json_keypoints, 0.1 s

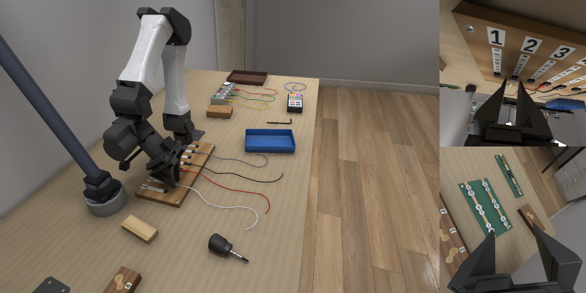R 315 -355 110, 54 43 -73, 84 -22 49, 75. L 142 110 30, 59 5 -81, -9 100 0, 25. Camera 484 -270 512, -36 71 -60, 91 41 -6
{"right": {"points": [251.1, -406.4, 197.4, 275.4, -344.2, 87.0, 355.5, -365.5, 133.5]}, "left": {"points": [71.6, 103.6, 126.2, 140.4, 132.0, 29.5, 144.5, 87.7, 29.6]}}

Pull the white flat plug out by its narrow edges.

{"left": {"points": [71.8, 103.5, 126.3, 140.5, 130.9, 29.4, 144.5, 88.8, 29.6]}}
